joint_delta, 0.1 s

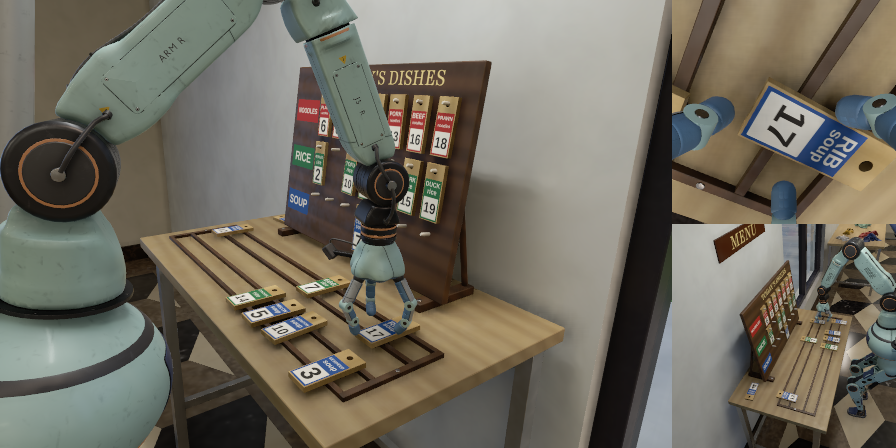R joints 13 32 117 5 22 -18, 393 -100 800, 0 0 -100, 100 0 0, 70, tips 0 -42 146, 38 22 146, -37 21 146. Torso joints 253. Base. Camera -85 -668 1201, 54 79 -29, 82 -57 1

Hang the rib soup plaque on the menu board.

R499523498505479495481t500511500i490494500m509495500
